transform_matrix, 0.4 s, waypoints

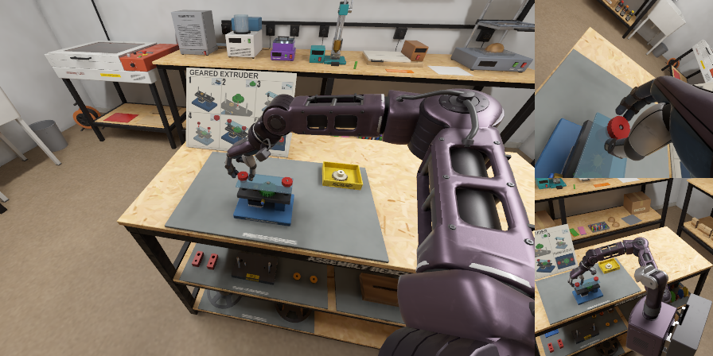R 536 -144 130, 0 -1 -100, 72 69 -1, 32, tips 12 17 105, 20 61 105, 6 61 105, -9 33 55, -18 34 48. Base. Head -24 42. Camera 127 -36 492, 68 -30 -67, -40 -92 0
matrix: -0.689 0.725 -0.005 0.536 0.725 0.689 -0.007 -0.144 -0.002 -0.008 -1.000 0.130; gripper: 0.032; thumb: 0.012 0.017 0.105; index: 0.020 0.061 0.105; middle: 0.006 0.061 0.105; ring: -0.009 0.033 0.055; little: -0.018 0.034 0.048
base: 0.000 0.000 0.000
head: -0.413 0.729

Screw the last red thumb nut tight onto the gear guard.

matrix: -1.000 0.031 0.000 0.537 0.031 1.000 0.000 -0.145 0.000 0.000 -1.000 0.129; index: 0.020 0.062 0.106; middle: 0.005 0.061 0.105; little: -0.017 0.033 0.050
head: -0.411 0.730
